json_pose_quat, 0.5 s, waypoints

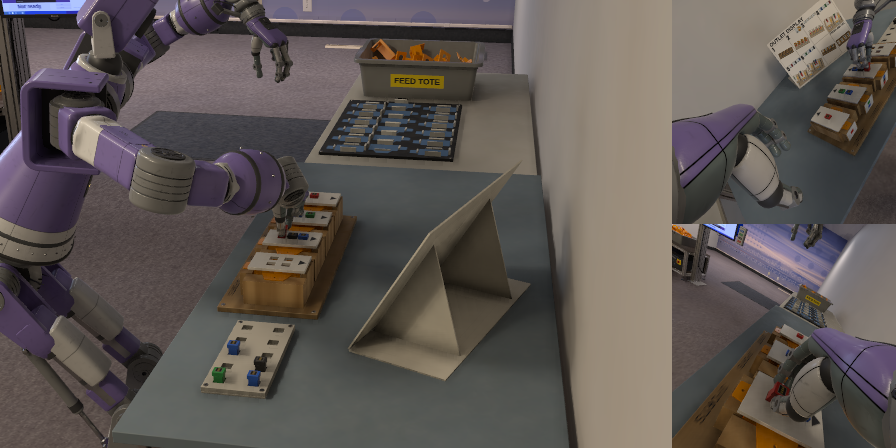R 446 -99 105, -8 27 -96, 23 94 24, 13, tips 15 33 124, 23 61 125, 6 61 125, -10 42 56. L 425 358 317, 0 0 -100, -77 64 0, 48, tips 15 -15 125, 24 -78 125, 6 -79 125, -10 -40 67. Base. Camera 441 -1828 843, 6 92 -39, 100 -7 0
{"right": {"position": [0.446, -0.099, 0.105], "rotation": [0.056, -0.109, -0.984, -0.129], "gripper": 0.013, "thumb": [0.015, 0.033, 0.124], "index": [0.023, 0.061, 0.125], "middle": [0.006, 0.061, 0.125], "ring": [-0.010, 0.042, 0.056]}, "left": {"position": [0.425, 0.358, 0.317], "rotation": [0.000, -0.423, 0.906, 0.000], "gripper": 0.048, "thumb": [0.015, -0.015, 0.125], "index": [0.024, -0.078, 0.125], "middle": [0.006, -0.079, 0.125], "ring": [-0.010, -0.040, 0.067]}, "base": [0.000, 0.000, 0.000]}

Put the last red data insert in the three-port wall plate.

{"right": {"position": [0.443, -0.094, 0.097], "rotation": [0.000, -0.107, -0.993, -0.059], "gripper": 0.000, "thumb": [0.016, 0.043, 0.121], "index": [0.023, 0.056, 0.123], "middle": [0.006, 0.055, 0.123], "ring": [-0.010, 0.041, 0.057]}, "left": {"thumb": [0.014, -0.015, 0.125], "index": [0.024, -0.079, 0.125]}}
